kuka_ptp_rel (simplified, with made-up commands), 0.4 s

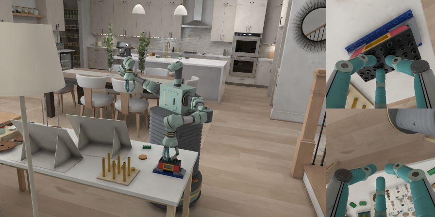R joints 127 56 -83 118 -110 146 119, 328 -274 344, 0 0 -100, 28 96 0, 18, tips 0 -17 147, 15 8 147, -15 8 147. L joints 92 56 -91 68 -124 110 98, 549 477 93, 0 0 -100, -52 85 0, 19, tips 0 18 146, 15 -9 146, -15 -9 146. Torso joints 205. Base. Camera 1527 1453 833, -65 -70 -29, -74 67 5

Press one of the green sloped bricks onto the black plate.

R: GRIP(18.0)
L: PTP_REL {A1 2.95, A2 0.28, A3 -1.13, A4 13.34, A5 0.69, A6 1.92, A7 -8.58}
L: GRIP(24.4)
